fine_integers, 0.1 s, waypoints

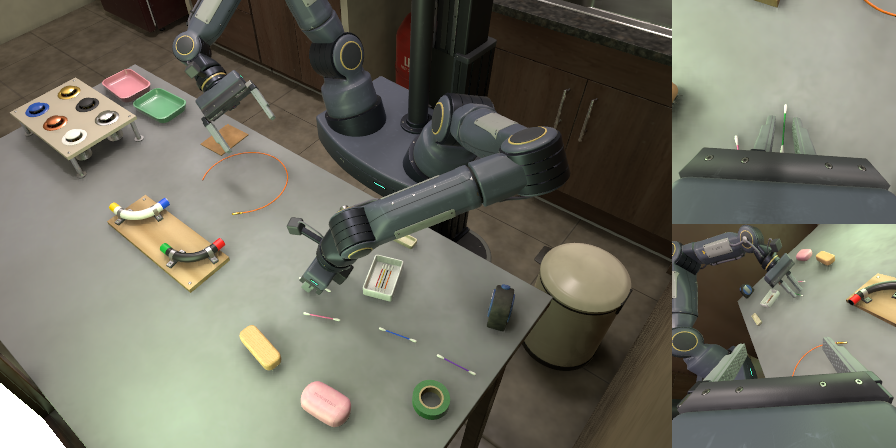R 413 -106 165, 7 86 -50, 85 -31 -42, 110. L 517 203 16, 14 -44 -89, -95 -30 0, 24. Camera 874 746 901, -41 -52 -75, -73 68 -7
41334,-10587,16508,-19134,-10158,-6791,11000,51729,20291,1615,22640,-16531,5551,2417

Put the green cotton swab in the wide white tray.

41309,-10603,16466,-19127,-10169,-6797,11000,51738,20298,1632,22712,-16514,5594,17
